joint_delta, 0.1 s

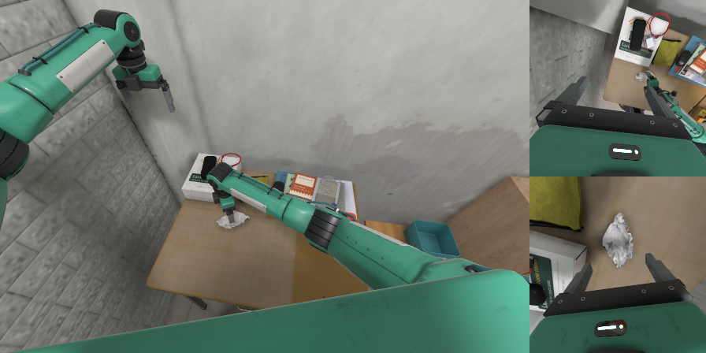R joints 43 -4 -58 58 33 -86 129, 604 68 99, 1 1 -100, -98 -18 -1, 100. L joints 87 26 -75 57 79 -100 18, 773 248 473, 1 1 -100, -20 -98 -1, 110. Torso joints 813. Base. Head -8 50. Camera 133 -9 859, 63 -9 -77, -15 -99 0

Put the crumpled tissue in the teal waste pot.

R496499501490497509500500 B500500500
